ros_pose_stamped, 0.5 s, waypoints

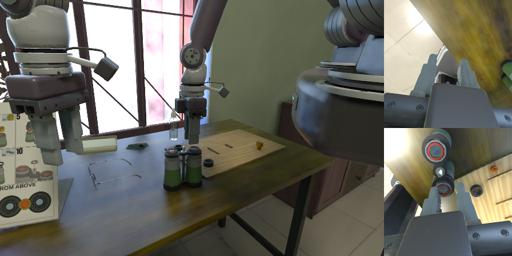R 406 -40 149, 0 0 -100, 73 -68 0, 28. L 466 291 225, -1 -1 -100, 26 -97 1, 36. Base. Camera 133 481 382, 44 -84 -33, -88 -47 3
right_pose: {position: {x: 0.4060, y: -0.0404, z: 0.1491}, orientation: {x: 0.918, y: 0.397, z: -0.001, w: 0.000}}
right_gripper: {position: 0.0278}
left_pose: {position: {x: 0.4660, y: 0.2914, z: 0.2252}, orientation: {x: 0.991, y: 0.131, z: -0.004, w: 0.003}}
left_gripper: {position: 0.0355}
base: {forward: 0.0000, left: 0.0000, turn_left: 0.000}

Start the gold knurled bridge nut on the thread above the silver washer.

right_pose: {position: {x: 0.3390, y: -0.2111, z: 0.1190}, orientation: {x: 0.838, y: 0.546, z: -0.002, w: -0.001}}
right_gripper: {position: 0.0438}
left_pose: {position: {x: 0.4661, y: 0.2908, z: 0.2254}, orientation: {x: 0.991, y: 0.131, z: -0.004, w: 0.003}}
